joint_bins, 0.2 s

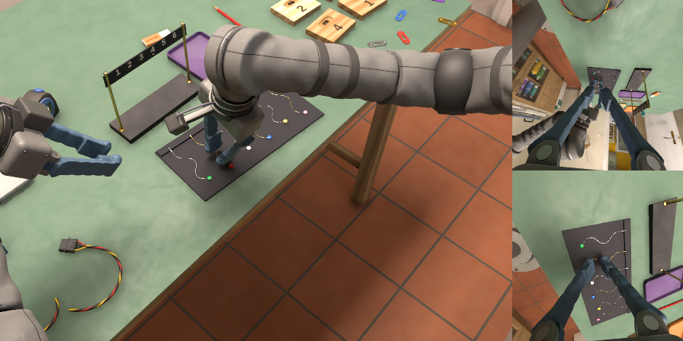R joints 47 12 -51 89 78 -128 13, 586 -56 32, 24 -3 -97, 96 -12 24, 13. L joints 63 27 -45 64 -127 119 66, 622 132 165, -16 -62 -77, 97 -24 0, 14. Camera 176 349 748, 38 -46 -80, -77 -64 1

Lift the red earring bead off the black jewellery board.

127 128 128 128 126 130 126 26 128 128 128 128 128 128 128 29
